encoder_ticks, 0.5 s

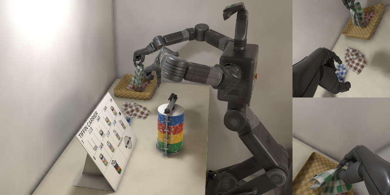R joints 103 35 -106 82 57 -47 60, 670 -170 217, 24 2 -97, 97 8 24, 0, tips 12 39 123, 18 52 125, 6 45 63, -10 43 56, -22 42 51. L joints 124 51 -113 124 78 -56 54, 434 136 248, 0 0 -100, -91 42 0, 36, tips 15 -12 125, 15 -82 126, 6 -44 74, -10 -40 66, -21 -39 60. Torso joints 295. Base. Camera -140 1652 954, 34 -83 -44, -93 -38 0
3222,2449,841,2985,2699,1512,2735,0,12,39,123,18,52,125,6,45,63,-10,43,56,-22,42,51,3457,2625,763,3460,2935,1408,2667,36,15,-12,125,15,-82,126,6,-44,74,-10,-40,66,-21,-39,60,295,0,0,2048

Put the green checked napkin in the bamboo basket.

3228,2461,842,3028,2742,1443,2751,0,18,57,116,20,35,116,6,44,64,-10,43,57,-21,42,51,3457,2625,763,3460,2935,1408,2667,36,15,-12,125,16,-82,126,6,-44,74,-10,-40,66,-21,-39,59,295,0,0,2048
